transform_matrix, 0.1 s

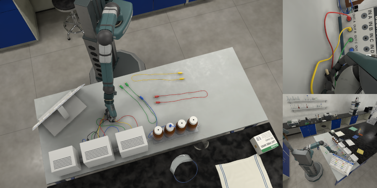R 240 -641 -1, -33 -48 -81, 82 -58 0, 5, tips 17 32 105, 18 61 106, 6 44 73. Base. Camera 739 -1187 1943, -16 38 -91, 94 33 -3
matrix: 0.470 0.817 -0.334 0.240 0.661 -0.576 -0.480 -0.641 -0.585 0.005 -0.811 -0.001; gripper: 0.005; thumb: 0.017 0.032 0.105; index: 0.018 0.061 0.106; middle: 0.006 0.044 0.073
base: 0.000 0.000 0.000

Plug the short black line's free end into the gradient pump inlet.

matrix: 0.466 0.818 -0.337 0.239 0.664 -0.575 -0.477 -0.640 -0.584 -0.001 -0.811 -0.005; gripper: 0.000; thumb: 0.018 0.037 0.104; index: 0.019 0.056 0.105; middle: 0.006 0.044 0.070
